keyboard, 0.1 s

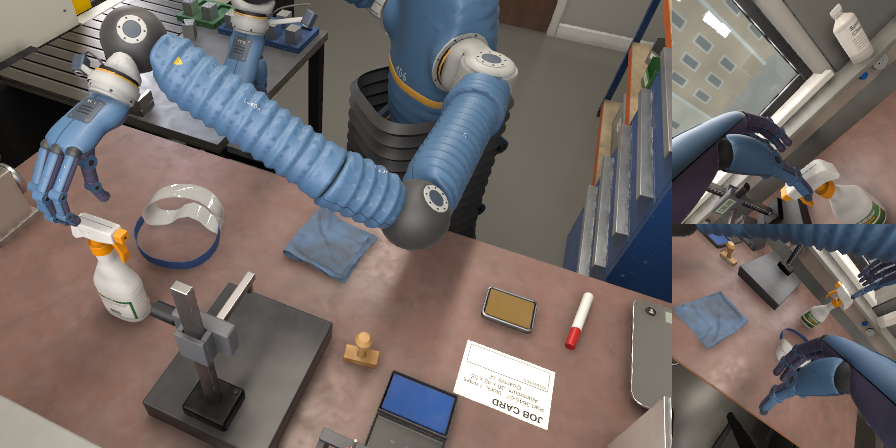R -121 567 837, 12 96 24, -41 27 -87, 39, tips 15 15 144, 23 68 142, 6 68 142, -10 69 138. L -331 511 511, -12 95 -28, 38 30 88, 62, tips 15 -3 143, 23 -80 142, 6 -80 142, -11 -81 138. Camera 769, 3 73 69, 100 -4 0

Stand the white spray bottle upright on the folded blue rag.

L> f3 x1
